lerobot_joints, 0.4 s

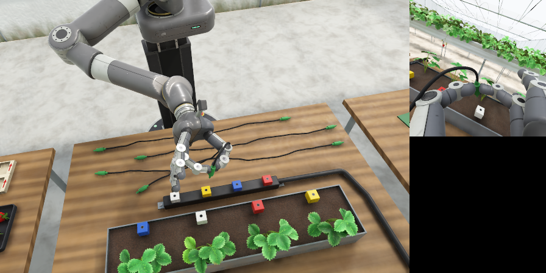R joints 72 102 73 120 -4 -54 2, 757 -42 1059, 99 9 -12, 12 -95 30, 5, tips 0 -16 157, 30 94 176, 0 12 161, -30 94 176. Torso joints 868. Base. Camera 1091 -137 1621, -61 15 -78, 30 95 -5
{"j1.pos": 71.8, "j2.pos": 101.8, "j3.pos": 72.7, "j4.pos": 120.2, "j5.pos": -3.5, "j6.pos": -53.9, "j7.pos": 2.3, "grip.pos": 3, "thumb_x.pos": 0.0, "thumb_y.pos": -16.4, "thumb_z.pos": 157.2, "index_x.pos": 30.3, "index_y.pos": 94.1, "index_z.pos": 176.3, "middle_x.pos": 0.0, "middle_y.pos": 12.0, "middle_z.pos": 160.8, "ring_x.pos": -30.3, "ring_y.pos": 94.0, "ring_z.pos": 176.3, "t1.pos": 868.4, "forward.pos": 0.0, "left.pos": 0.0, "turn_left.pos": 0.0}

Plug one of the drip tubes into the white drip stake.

{"j1.pos": 68.6, "j2.pos": 110.3, "j3.pos": 77.3, "j4.pos": 116.1, "j5.pos": 2.5, "j6.pos": -65.2, "j7.pos": 10.4, "grip.pos": 0, "thumb_x.pos": 0.0, "thumb_y.pos": 3.6, "thumb_z.pos": 145.2, "index_x.pos": 30.3, "index_y.pos": 94.2, "index_z.pos": 176.0, "middle_x.pos": 0.0, "middle_y.pos": -20.0, "middle_z.pos": 136.8, "ring_x.pos": -30.3, "ring_y.pos": 94.1, "ring_z.pos": 176.2, "t1.pos": 873.1, "forward.pos": -0.2, "left.pos": 0.0, "turn_left.pos": 0.0}
